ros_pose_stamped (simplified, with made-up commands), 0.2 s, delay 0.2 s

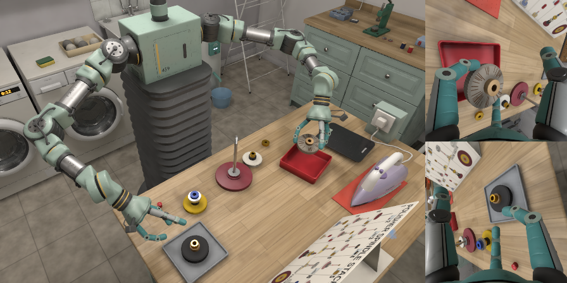R 600 -358 113, 59 48 -65, -55 -36 -76, 83, tips 0 -92 143, 19 10 147, -30 17 147. L 634 287 133, 38 -45 -81, 62 -53 58, 118, tips 0 87 144, 36 -20 147, -63 -36 146. Base. Camera 1085 -547 941, -59 44 -68, 60 80 0
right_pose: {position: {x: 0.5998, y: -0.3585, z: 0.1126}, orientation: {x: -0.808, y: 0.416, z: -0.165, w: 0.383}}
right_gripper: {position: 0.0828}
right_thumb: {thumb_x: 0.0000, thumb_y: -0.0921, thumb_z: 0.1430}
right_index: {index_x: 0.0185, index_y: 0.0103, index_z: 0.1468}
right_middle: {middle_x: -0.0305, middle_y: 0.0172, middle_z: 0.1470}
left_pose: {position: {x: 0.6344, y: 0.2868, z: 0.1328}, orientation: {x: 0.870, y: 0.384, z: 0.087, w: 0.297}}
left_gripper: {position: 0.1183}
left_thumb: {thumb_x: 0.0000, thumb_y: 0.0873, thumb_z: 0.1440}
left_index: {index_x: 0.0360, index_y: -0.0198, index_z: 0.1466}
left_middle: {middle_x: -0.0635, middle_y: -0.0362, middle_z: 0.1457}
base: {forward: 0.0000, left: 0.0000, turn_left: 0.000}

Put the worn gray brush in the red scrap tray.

right_pose: {position: {x: 0.5999, y: -0.3586, z: 0.1124}, orientation: {x: -0.808, y: 0.416, z: -0.165, w: 0.383}}
right_gripper: {position: 0.0826}
right_thumb: {thumb_x: 0.0000, thumb_y: -0.0921, thumb_z: 0.1433}
right_index: {index_x: 0.0187, index_y: 0.0103, index_z: 0.1468}
right_middle: {middle_x: -0.0305, middle_y: 0.0173, middle_z: 0.1470}
left_pose: {position: {x: 0.6421, y: 0.2777, z: 0.1113}, orientation: {x: 0.870, y: 0.384, z: 0.087, w: 0.296}}
left_gripper: {position: 0.1029}
left_thumb: {thumb_x: 0.0000, thumb_y: 0.0878, thumb_z: 0.1443}
left_index: {index_x: 0.0315, index_y: -0.0196, index_z: 0.1461}
left_middle: {middle_x: -0.0604, middle_y: -0.0348, middle_z: 0.1467}
base: {forward: 0.0001, left: -0.0002, turn_left: 0.000}
